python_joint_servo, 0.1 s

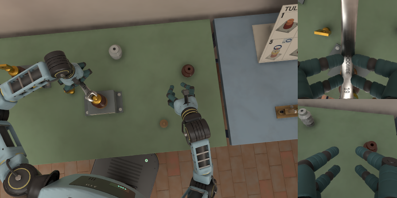R joints 20 25 -12 128 -142 88 -87, 519 -142 190, 63 39 -67, 53 -85 0, 26, tips 19 -21 131, 19 21 131, -19 21 131, -19 -21 131. L joints 66 58 -57 111 -98 105 14, 448 256 165, 0 -1 -100, 83 -56 0, 9, tips 19 13 107, 19 -12 107, -19 -13 108, -19 13 108. Torso joints 694. Base. Camera 332 -79 1127, 13 4 -99, 29 -96 0
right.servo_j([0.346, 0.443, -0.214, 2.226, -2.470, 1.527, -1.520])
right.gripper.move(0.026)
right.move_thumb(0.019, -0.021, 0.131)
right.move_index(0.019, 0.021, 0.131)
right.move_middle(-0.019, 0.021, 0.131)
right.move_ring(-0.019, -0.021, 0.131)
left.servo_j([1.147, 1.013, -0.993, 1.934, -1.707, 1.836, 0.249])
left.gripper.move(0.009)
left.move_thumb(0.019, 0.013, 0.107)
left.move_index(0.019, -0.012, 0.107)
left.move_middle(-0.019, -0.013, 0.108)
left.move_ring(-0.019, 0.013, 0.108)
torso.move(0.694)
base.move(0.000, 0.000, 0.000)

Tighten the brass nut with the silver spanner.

right.move_ring(-0.019, -0.020, 0.131)
left.servo_j([1.146, 1.039, -0.986, 1.904, -1.706, 1.831, 0.191])
left.gripper.move(0.000)
left.move_thumb(0.019, 0.000, 0.096)
left.move_index(0.019, 0.007, 0.088)
left.move_middle(-0.019, 0.007, 0.088)
left.move_ring(-0.019, -0.007, 0.088)
